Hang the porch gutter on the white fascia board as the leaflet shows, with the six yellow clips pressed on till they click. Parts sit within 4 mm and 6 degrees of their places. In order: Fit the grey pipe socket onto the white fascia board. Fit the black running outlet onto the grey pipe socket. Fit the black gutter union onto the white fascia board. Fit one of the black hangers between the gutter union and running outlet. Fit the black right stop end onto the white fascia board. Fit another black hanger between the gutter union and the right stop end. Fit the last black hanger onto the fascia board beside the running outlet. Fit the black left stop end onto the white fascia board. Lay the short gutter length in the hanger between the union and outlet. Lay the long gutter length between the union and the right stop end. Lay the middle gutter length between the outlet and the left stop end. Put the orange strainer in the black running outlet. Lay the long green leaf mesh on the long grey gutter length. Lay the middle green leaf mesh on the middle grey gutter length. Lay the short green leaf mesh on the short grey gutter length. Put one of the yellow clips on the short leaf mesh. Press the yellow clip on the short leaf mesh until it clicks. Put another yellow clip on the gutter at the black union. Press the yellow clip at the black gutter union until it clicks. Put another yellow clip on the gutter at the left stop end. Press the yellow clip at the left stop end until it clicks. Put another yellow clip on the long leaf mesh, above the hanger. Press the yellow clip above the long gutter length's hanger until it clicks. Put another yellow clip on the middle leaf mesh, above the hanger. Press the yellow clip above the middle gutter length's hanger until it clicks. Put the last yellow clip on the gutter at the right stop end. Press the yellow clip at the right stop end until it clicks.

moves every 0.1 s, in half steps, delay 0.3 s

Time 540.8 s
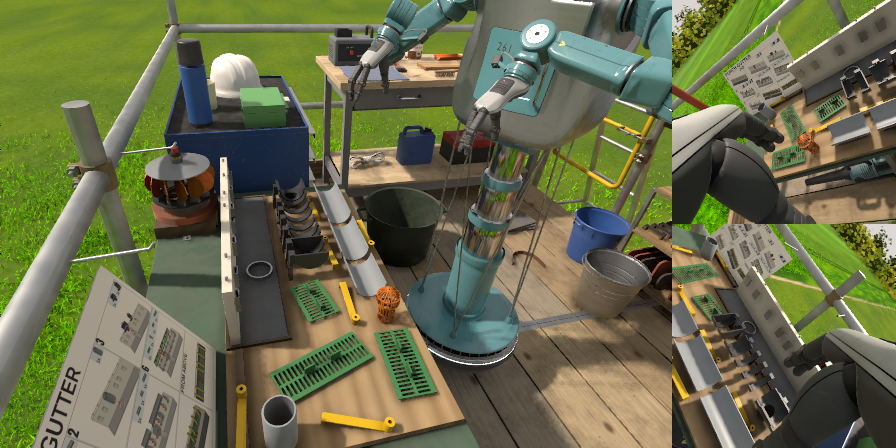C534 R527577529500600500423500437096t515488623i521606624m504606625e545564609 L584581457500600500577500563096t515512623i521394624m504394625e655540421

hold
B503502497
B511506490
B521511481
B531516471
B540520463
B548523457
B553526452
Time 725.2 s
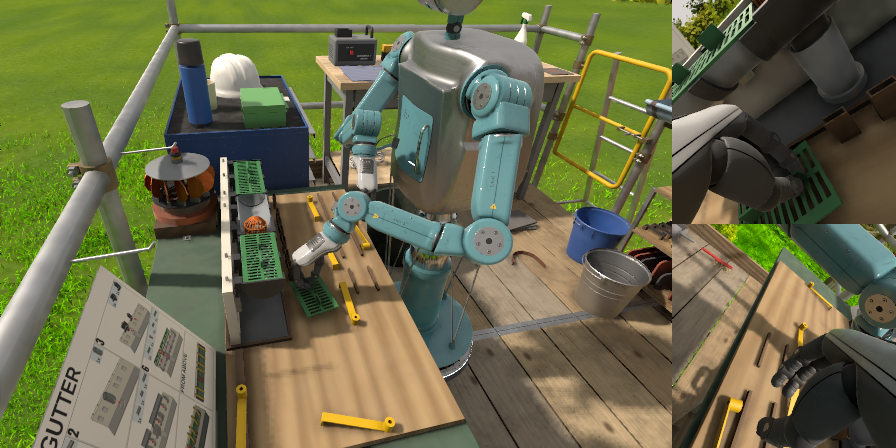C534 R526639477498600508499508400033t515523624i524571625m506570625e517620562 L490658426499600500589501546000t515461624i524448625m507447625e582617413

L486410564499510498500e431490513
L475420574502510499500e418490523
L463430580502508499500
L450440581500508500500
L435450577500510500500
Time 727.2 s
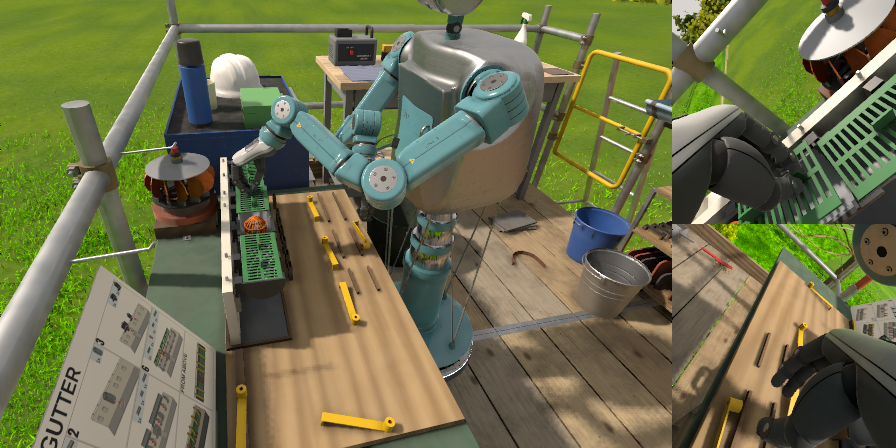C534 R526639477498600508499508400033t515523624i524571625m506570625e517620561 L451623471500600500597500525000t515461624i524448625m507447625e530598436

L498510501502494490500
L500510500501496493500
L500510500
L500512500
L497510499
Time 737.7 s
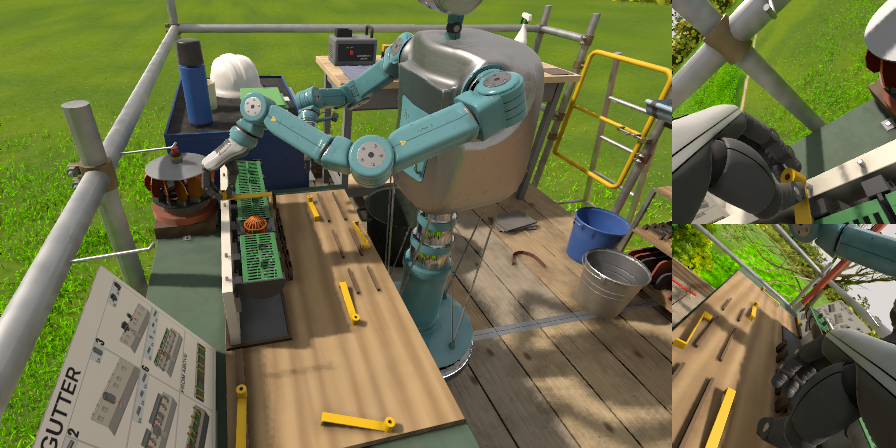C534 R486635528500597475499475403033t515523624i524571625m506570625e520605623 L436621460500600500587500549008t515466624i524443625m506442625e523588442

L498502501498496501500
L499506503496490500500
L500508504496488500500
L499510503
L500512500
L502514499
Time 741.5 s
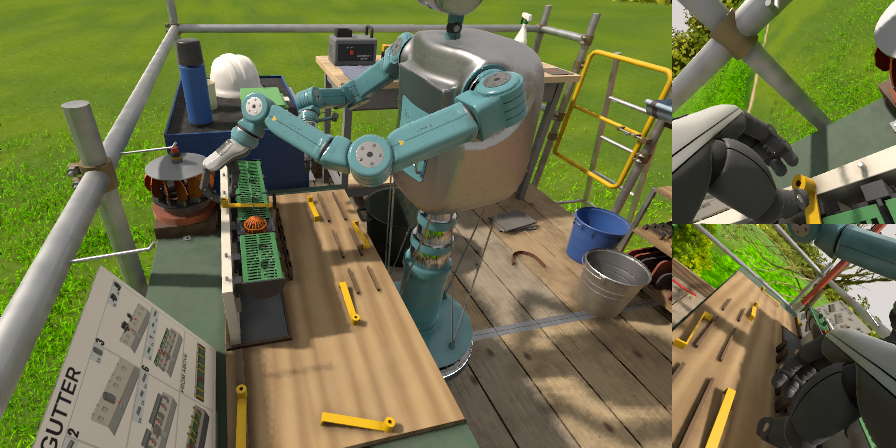C534 R486635528500597475499475403033t515523624i524571625m506570625e520605623 L436622460499600498584502555025t515473624i524433625m506433625e523589444

L500506500
hold
hold
hold
Lt500496500i500505500m500505500
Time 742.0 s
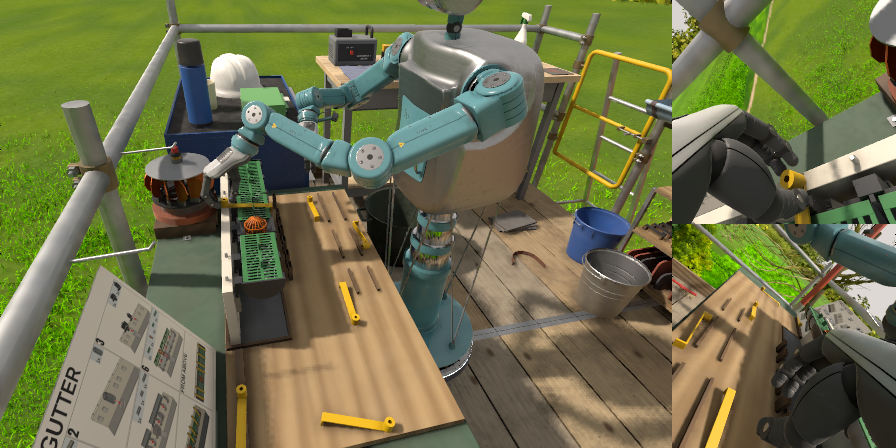C534 R486635528500597475499475403033t515523624i524571625m506570625e520605623 L436626460500600498584501555025t515473624i524433625m506433625e523591445

L500502500
Lt500496500i500506500m500505500
Lt500497500i500506500m500505500
Lt500497500i500506500m500505500
Lt500497500i500506500m500505500
Lt500499500i500502499m500501499
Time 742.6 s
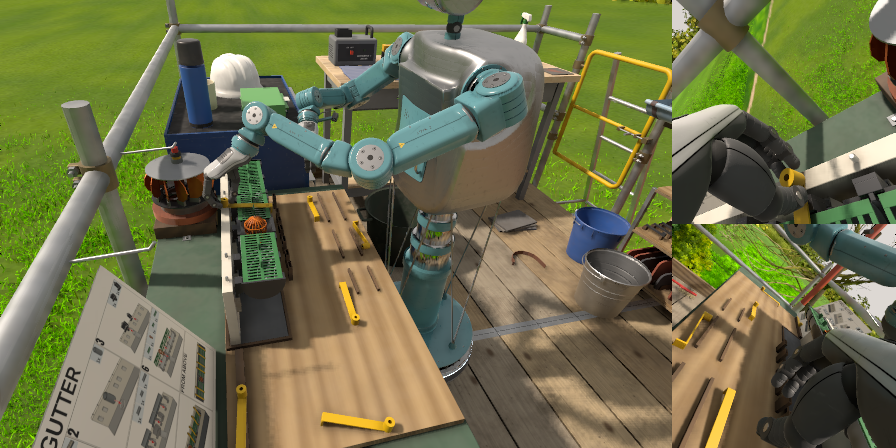C534 R486635528500597475499475403033t515523624i524571625m506570625e520605623 L436626460500600498584501555016t515469624i524438626m506438625e523591445

Lt501494498i499504498m500503498
Lt501488496i498506497m500505497
Lt502485495i498508497m500507497
hold
Lm499507497
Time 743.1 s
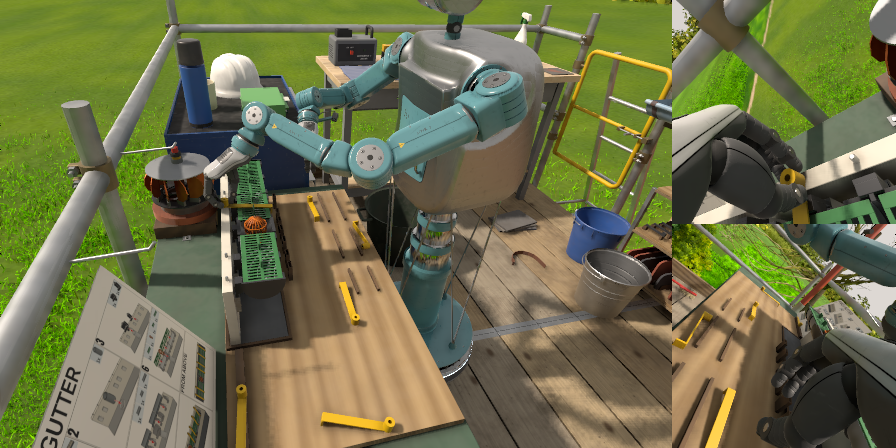C534 R486635528500597475499475403033t515523624i524571625m506570625e520605623 L436626460500600498584501555011t515468624i524443626m506441625e523591445

hold
L500500500500496500500
L500500500500486500500e494490507
L500500500500484500500
hold
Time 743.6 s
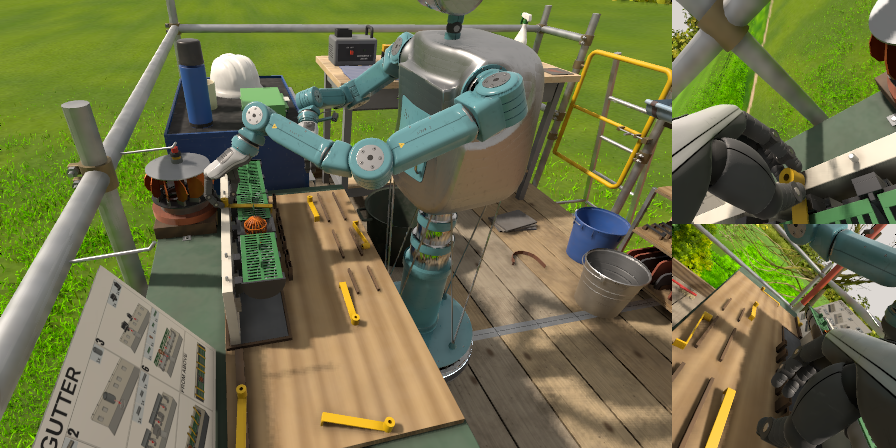C534 R486635528500597475499475403033t515523624i524571625m506570625e520605623 L436626460500600498584501555009t515466624i524443625m506442625e523591445

hold
L500498500t501490497i498506498m500505498
L500496500t500496499i499502499m500502499
Lt500501500i500499500m500499500
Lt500501500m500498500
L500498500t500502500i500498500m500498500
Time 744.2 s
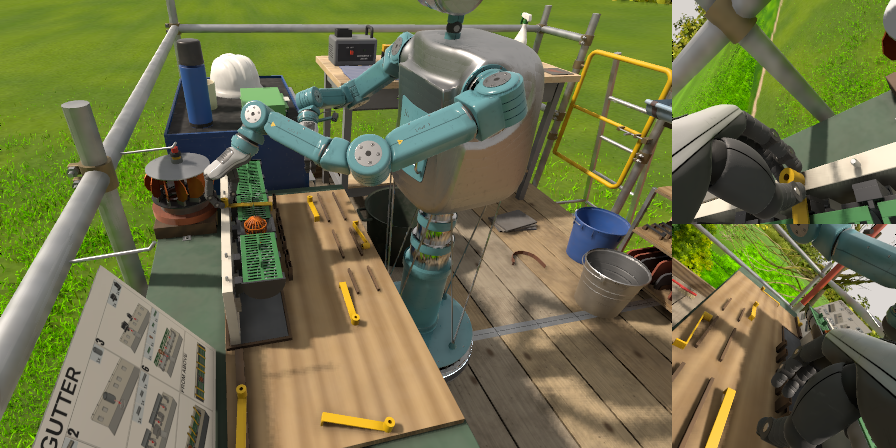C534 R486635528500597475499475403033t515523624i524571625m506570625e520605623 L436626460500600498579501561009t515466624i524443625m506442625e522590446

L501498502t500502500i500498500m500498500
L501494502t500506500i500493500m500494500
L500488500t500505500i500493500m500494500
L500472500t500502500
L499462498m501498500
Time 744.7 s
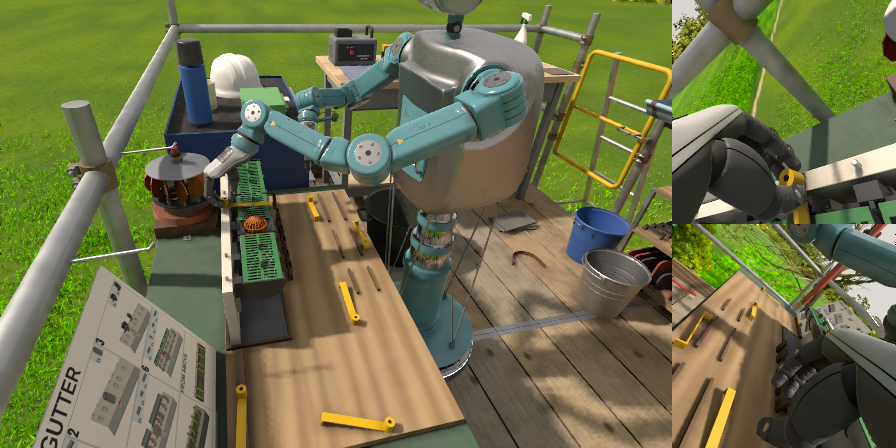C534 R486635528500597475499475403033t515523624i524571625m506570625e520605623 L436626460500600498579501561014t515469624i524440625m506440625e522589446

L487476486502500499500
L474494479504500500500
L479502483
Lt500501500
hold
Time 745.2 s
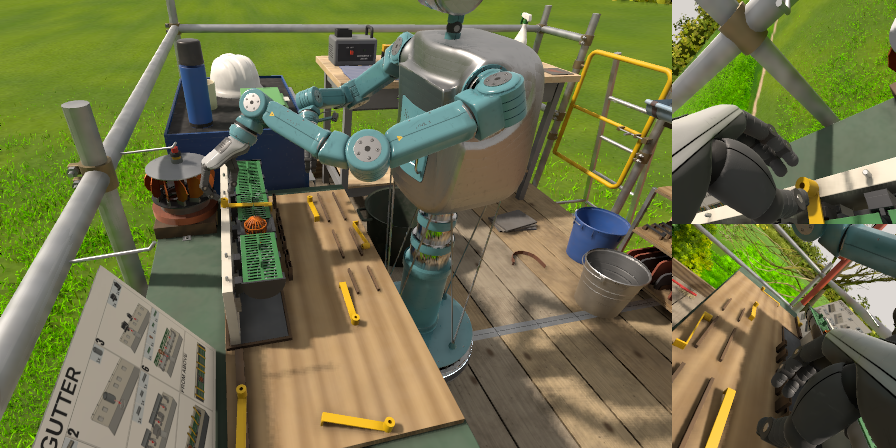C534 R486635528500597475499475403033t515523624i524571625m506570625e520605623 L435620459500600499579501561024t515473624i524434625m506434625e521586446

hold
hold
hold
L502510499499498498500
L502520499
L500522500
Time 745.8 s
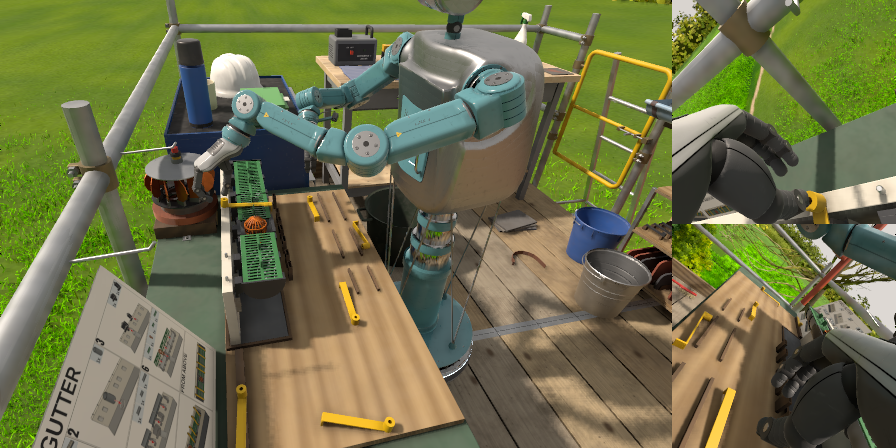C534 R486635528500597475499475403033t515523624i524571625m506570625e520605623 L433620457500600500579500561025t515473624i524434625m507434625e520584447

L498520501
L500526500
L502532499t501500501
L501532497
L501530497t502501502
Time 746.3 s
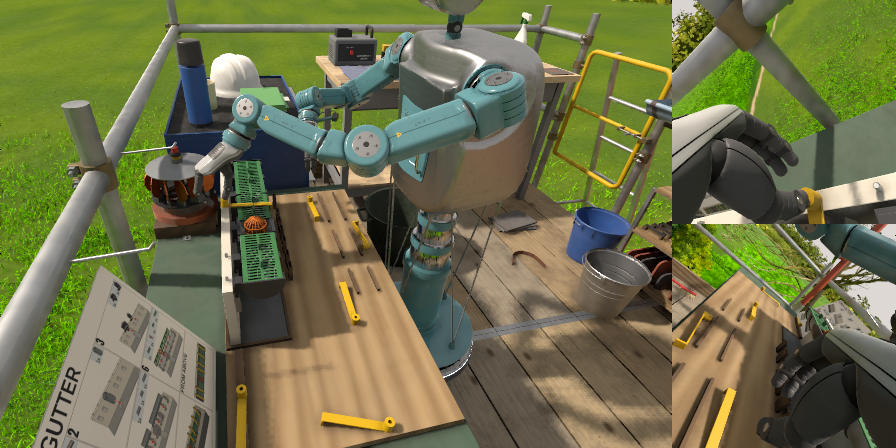C534 R486635528500597475499475403033t515523624i524571625m506570625e520605623 L433622457500600500579500562025t514473624i524434625m507434625e520585448

L501510497
L501490497t503502502
L499488498
L500490500t501502500
Lt500500499
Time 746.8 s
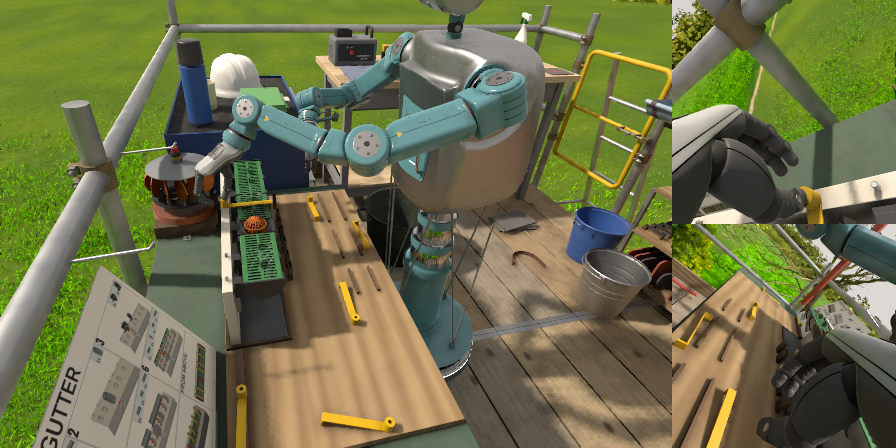C534 R486635528500597475499475403033t515523624i524571625m506570625e520605623 L433622457501600501579499562022t514471624i524434625m507434625e520585448

Lt499500499
hold
R505500482503500501500 L500496500t499504500i500496500m500496500
R513500454509500500500 L500490500
R521500423514500502500e466532423 L500476500501504502500
